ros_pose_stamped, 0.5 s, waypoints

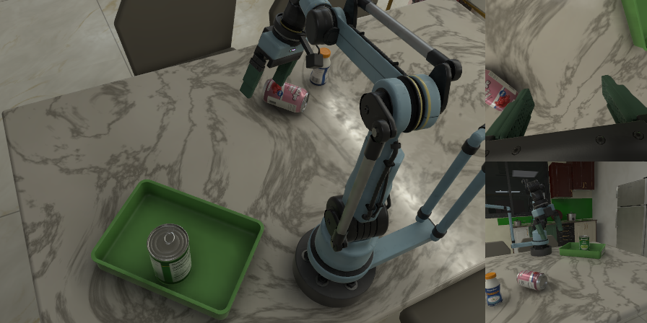R 358 -10 199, 6 29 -96, -30 92 26, 94. Camera -249 351 829, 54 -29 -79, -42 -91 4
pose: {position: {x: 0.3578, y: -0.0099, z: 0.1993}, orientation: {x: -0.148, y: 0.977, z: 0.140, w: 0.053}}
gripper: {position: 0.0935}

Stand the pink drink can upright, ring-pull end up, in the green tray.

pose: {position: {x: 0.4054, y: -0.1733, z: 0.1124}, orientation: {x: -0.310, y: 0.892, z: 0.120, w: 0.308}}
